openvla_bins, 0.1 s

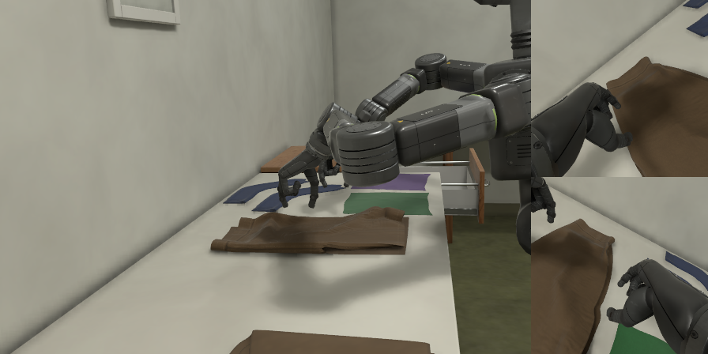R 197 16 1474, 1 99 -10, -98 3 18, 28, tips 15 17 124, 15 77 125, 6 43 74, -10 40 66, -22 39 59. L 79 62 1262, 8 96 26, 96 0 -28, 32, tips 15 -15 124, 15 -79 125, 6 -43 75, -10 -41 66, -21 -39 60. Base. Camera 1227, -7 -97 -21

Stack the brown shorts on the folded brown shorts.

122 136 127 130 129 127 74 128 128 128 128 128 128 128 128 128 128 128 128 128 128 128 131 140 121 132 130 126 84 128 128 128 128 128 128 128 128 128 128 128 128 128 128 128 128 128 128
